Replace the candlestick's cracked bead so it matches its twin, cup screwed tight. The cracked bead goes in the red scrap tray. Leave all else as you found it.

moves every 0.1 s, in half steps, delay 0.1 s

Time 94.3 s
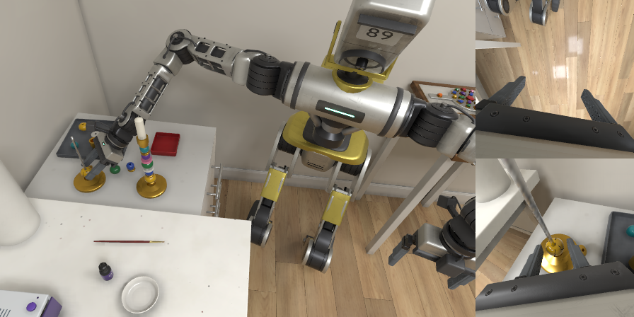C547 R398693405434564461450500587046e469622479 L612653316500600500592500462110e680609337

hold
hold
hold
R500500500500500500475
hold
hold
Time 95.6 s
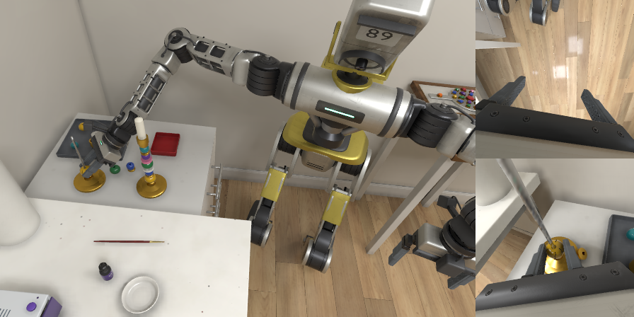C547 R397691404433564461450500587032e468620478 L612653316500600500592500462110e680609337

R500408500e520488529
R500404500e519494527
R500402500e514494521
R500402500e510492516
R500406500e507496511
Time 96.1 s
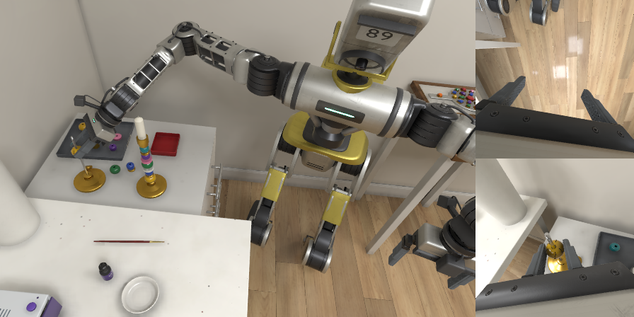C547 R398668404434564462450500587032e473617485 L612653316500600500592500462110e680609337

R499418502
R506444506501502496500
R516474515503504490500
R533508529507506485500
R549536545509508478500
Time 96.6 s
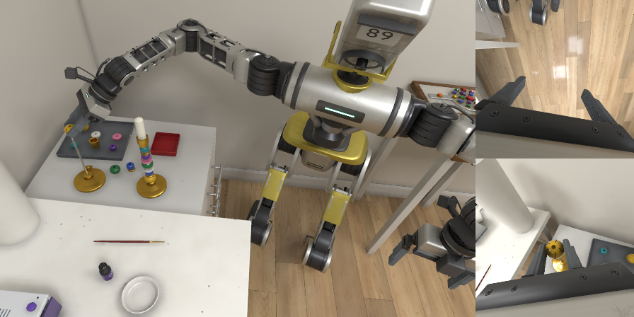C547 R399650406435567463451501587032e474616487 L612653316500600500592500462110e680609337

R561552554511512472500e528498530
R570558559512512468500e529502528
R571560560512512468500
R573560562512512468500
R573558562513514466500
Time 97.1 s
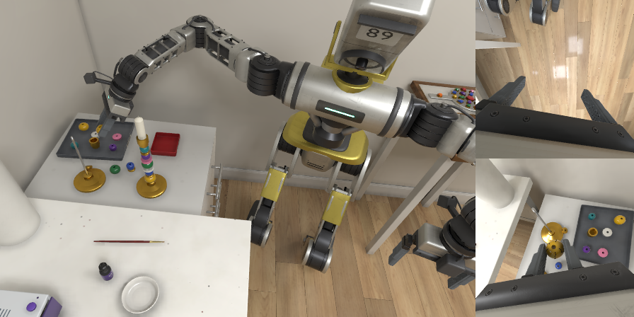C547 R413661418449582474459503591032e482615494 L612653316500600500592500462110e680609337

R573556562513514466500e529490522
R573556562513512466500e528494519
R573556562512512468500e526494517
R573556562512514468500e523492513
R573556560512514468500e520492510
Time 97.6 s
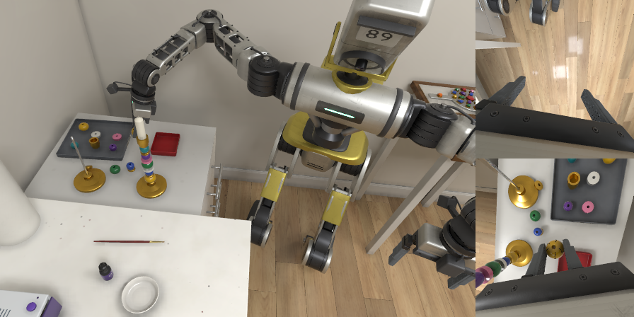C547 R435678437476597490472503596032e490612500 L612653316500600500592500462110e680609337

R567562554509510469500e513494506
R557568547508508475500e506500502
R535566530505506485500
R516558515504504493500
R505542504
